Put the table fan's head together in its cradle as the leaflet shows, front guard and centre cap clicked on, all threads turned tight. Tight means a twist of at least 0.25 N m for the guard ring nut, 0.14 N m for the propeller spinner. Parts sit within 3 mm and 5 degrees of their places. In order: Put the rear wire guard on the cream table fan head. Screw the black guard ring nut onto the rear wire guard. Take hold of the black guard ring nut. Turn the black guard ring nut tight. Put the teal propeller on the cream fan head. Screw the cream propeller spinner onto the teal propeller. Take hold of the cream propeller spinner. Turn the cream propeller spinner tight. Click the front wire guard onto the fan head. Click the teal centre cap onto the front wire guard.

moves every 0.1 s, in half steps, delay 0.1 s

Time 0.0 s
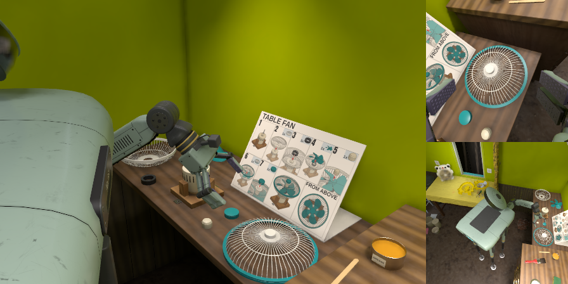C523 R510617447566574488456526414120e393620454

hold
R494490497497492503500
R489472494492482510500
R478460488486470518500
R468458483482456522500
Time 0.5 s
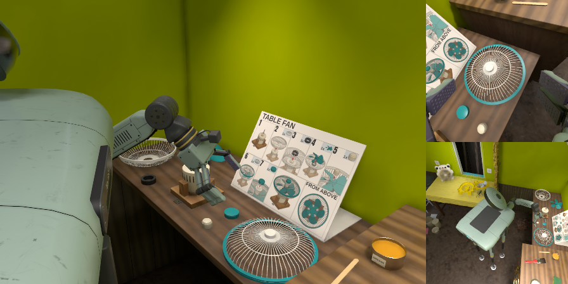C523 R509613446564577491463520409120e393616455

R464462481482448525500
R463462480482444525500
R463464477483440523500
R463468477486438521500
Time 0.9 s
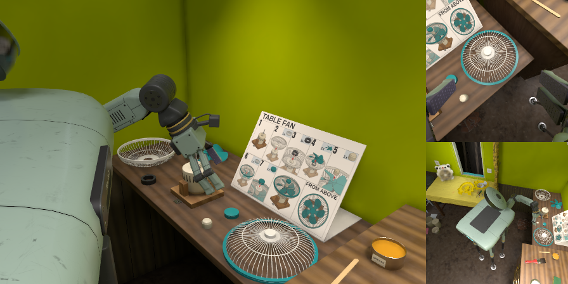C523 R501605442551586503499504400120e392598454

R463470480489438518500e501420483
R461470478491440517500
R461472478492444512500
R463472480495450510500
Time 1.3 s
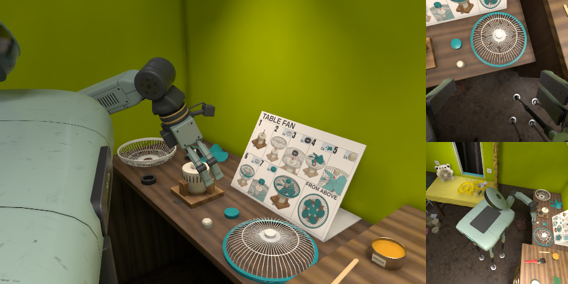C523 R493598437535592515543498410120e391580451

R467476481498460507500
R471478483500468506500
R481486488500480503500
R490494495
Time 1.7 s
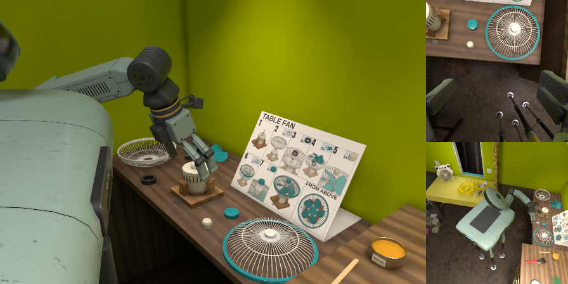C523 R486593433526594523567500426120e389567445

hold
R500500500
hold
B504501499
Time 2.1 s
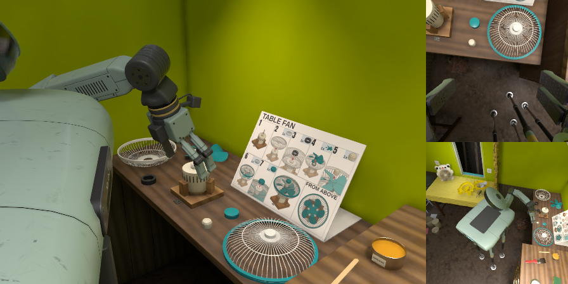C523 R485593432525594523568500427120e389566444

B514505498
B528509496
B542514494
B551516493
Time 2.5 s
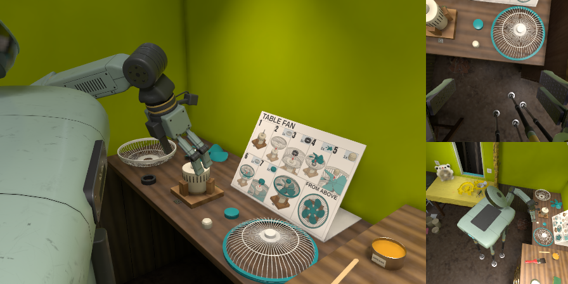C523 R482593439525594523567500426120e387566449

B555518492
B557518492
B556518492
B549516493
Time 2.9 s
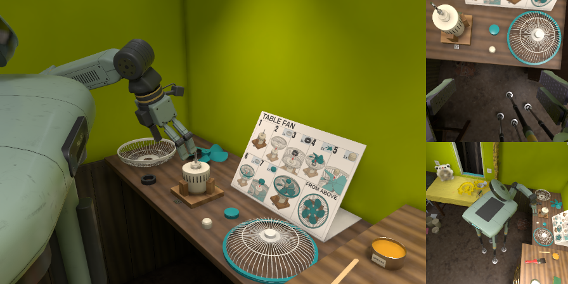C523 R473593459526594523565500424120e378566471

B538512494
B526508496
B513504498
B508500499
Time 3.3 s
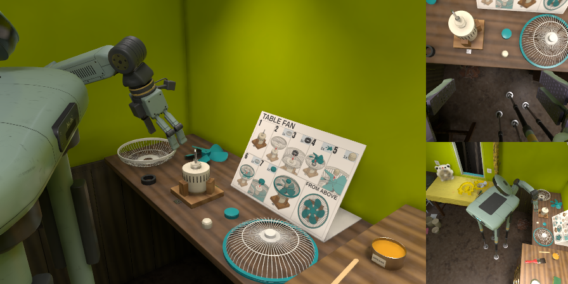C523 R467593473527594522564500423120e372566488

B516497498
B531495496
B545493495
B554492494
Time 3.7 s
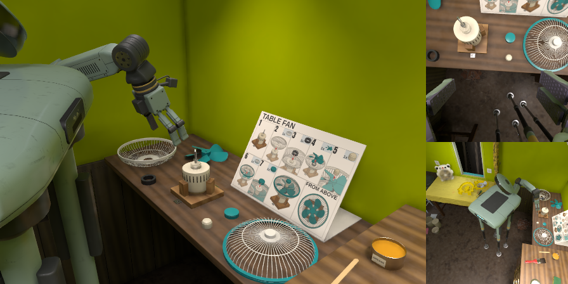C523 R468593481527594522564500423120e372566496

B558491493
B560490492
B556491493
B549492494
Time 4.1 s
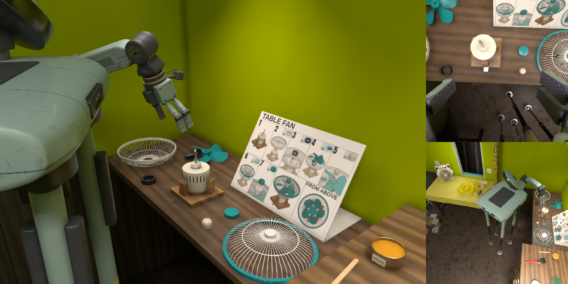C523 R471593505527594521562500422120e375566521

B539494495
B524496497
B509499499
hold
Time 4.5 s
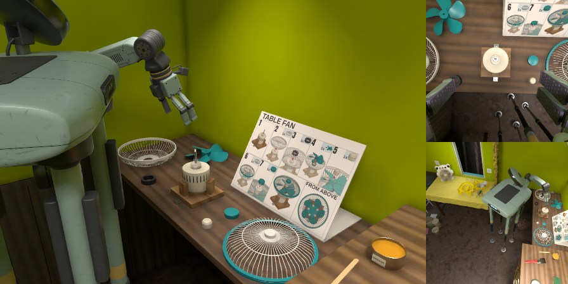C523 R473593520527594521561500421120e377566539

hold
hold
hold
hold
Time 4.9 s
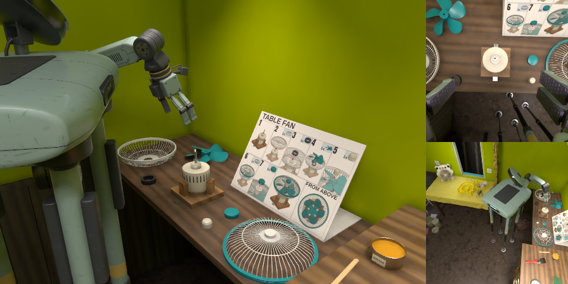C523 R472593518527594521561500421120e377566539

hold
R489504524500496500460
R476510548500494500460
R468528572500488500460
R467544586500484500460
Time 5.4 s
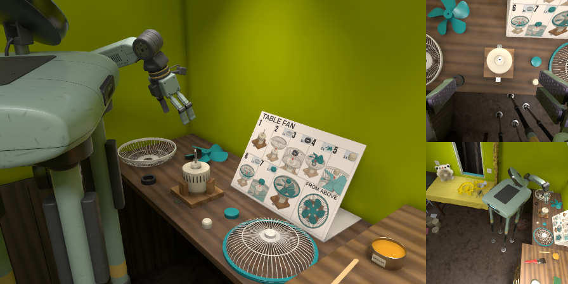C523 R470594523527594522563500422115e374568539

R470552592500482500460e457544504
R470556592500478500460e464542502
R470558592501476501460e466540501
R471558591501476501460e469534498
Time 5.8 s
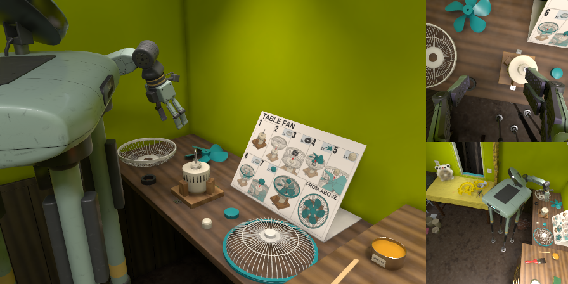C523 R463604543524594524573499432081e364577539

R473560592503476500464
R474562591503476500500
R474562588501478499500
R474564588503478497500
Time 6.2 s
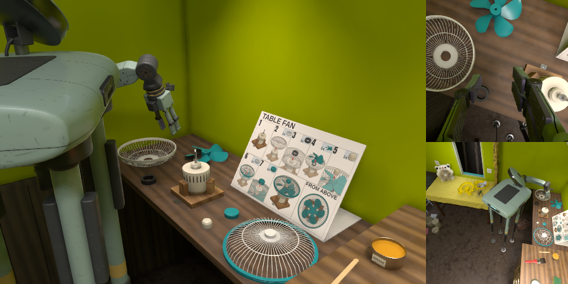C523 R457617562518594529584500445045e359584539

R479562581504482499500
R484558571503486500500
R490550555501490499500
R495538537501494499500
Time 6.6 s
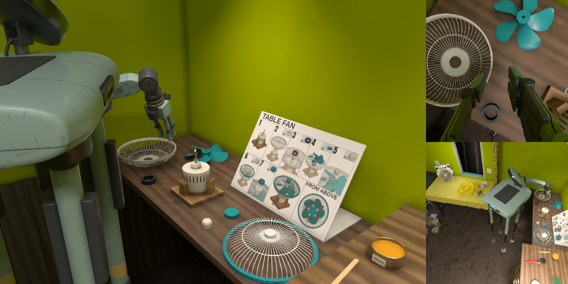C523 R452631579515594532590500457036e357591539

R498520518503496500500
hold
hold
R500500500
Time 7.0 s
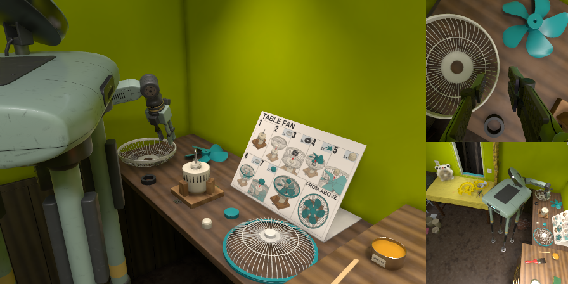C523 R451636584514593533592500460036e357594540

R501504501
R505520506
R508538512
R510552518e508538509
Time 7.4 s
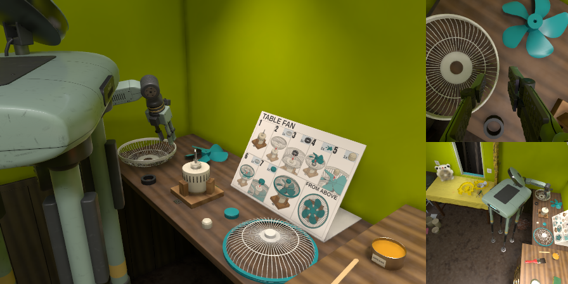C523 R452637585514593533592500460036e357594540

R513562520e508542509
R512558519e508530506
R508550517
R506536513501500499500
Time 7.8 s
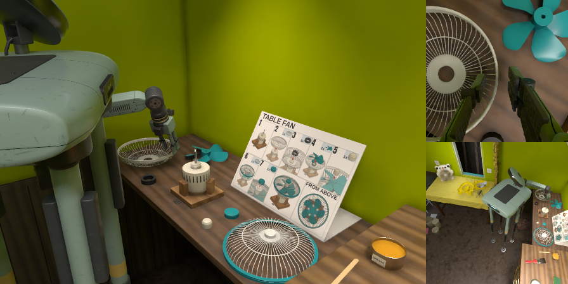C523 R454650589514593533592500460036e359601542

R505526509
R503516506
hold
hold
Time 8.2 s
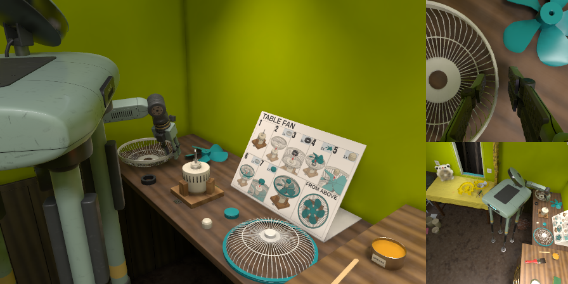C523 R455656591515593534592500460036e360605543

hold
hold
R500500500500500500464
hold
hold
